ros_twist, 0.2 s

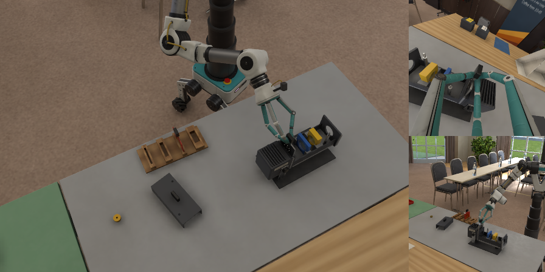R 708 -499 183, 81 -28 -52, -37 -93 -7, 1, tips 0 -10 198, 5 5 198, -2 3 196. Base. Camera 959 -1159 1291, -36 38 -85, 75 66 -3

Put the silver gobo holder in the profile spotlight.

twist: {linear: {x: 0.003, y: 0.000, z: -0.004}, angular: {x: 0.00, y: 0.00, z: 0.00}}
gripper: {position: 0.013}
thumb: {thumb_x: 0.000, thumb_y: 0.000, thumb_z: 0.000}
index: {index_x: 0.000, index_y: 0.000, index_z: 0.000}
middle: {middle_x: 0.000, middle_y: 0.000, middle_z: 0.000}
cmd_vel: {linear: {x: 0.000, y: 0.000}, angular: {z: 0.00}}
